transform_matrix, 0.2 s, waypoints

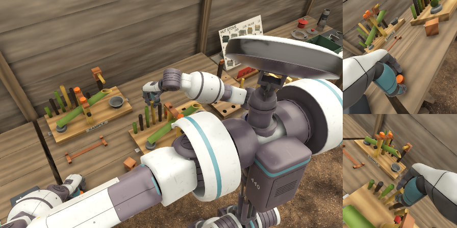R 596 138 986, 1 -1 -100, 91 42 1, 11, tips 22 41 153, 30 73 154, 5 72 154. L 345 603 802, 0 -1 -100, -94 35 0, 46, tips 21 -25 153, 30 -91 155, 5 -91 154. Base. Camera -297 423 1985, 60 -26 -76, -39 -92 1
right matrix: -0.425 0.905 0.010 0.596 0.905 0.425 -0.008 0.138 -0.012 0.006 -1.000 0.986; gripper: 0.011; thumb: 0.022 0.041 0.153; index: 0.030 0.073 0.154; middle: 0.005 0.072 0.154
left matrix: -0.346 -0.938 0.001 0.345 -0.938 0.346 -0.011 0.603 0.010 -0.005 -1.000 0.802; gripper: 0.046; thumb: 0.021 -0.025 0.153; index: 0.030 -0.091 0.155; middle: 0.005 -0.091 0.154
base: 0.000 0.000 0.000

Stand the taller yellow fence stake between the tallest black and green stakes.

right matrix: -0.430 0.903 0.009 0.596 0.903 0.430 -0.007 0.139 -0.010 0.005 -1.000 0.986; gripper: 0.000; thumb: 0.022 0.042 0.152
left matrix: -0.345 -0.938 0.001 0.346 -0.938 0.345 -0.011 0.603 0.010 -0.005 -1.000 0.802; gripper: 0.037; thumb: 0.021 -0.030 0.153; index: 0.030 -0.086 0.155; middle: 0.005 -0.086 0.154
